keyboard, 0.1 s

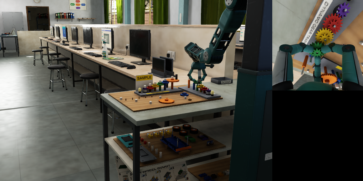R 411 389 1811, 0 100 1, -88 1 -47, 24, tips 0 -21 136, 17 10 135, -18 10 136. Base. Camera 1241, 0 24 97, 100 0 0

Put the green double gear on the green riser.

> f3 x15
